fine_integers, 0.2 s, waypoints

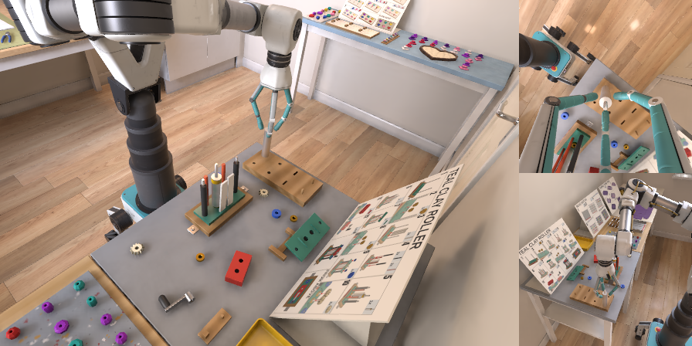R 429 158 124, 0 0 -100, 99 15 0, 36, tips 0 -24 200, 22 12 200, -21 12 200. Base. Camera 835 -450 637, -41 60 -69, 76 64 10
42906,15788,12368,20484,23810,17,3575,0,-2391,19985,2155,1219,19958,-2092,1208,19970,0,0,0

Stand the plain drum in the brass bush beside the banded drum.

42890,15811,12336,20485,23818,25,3433,0,-2194,19984,2007,1176,19955,-1951,1106,19968,13,2,0
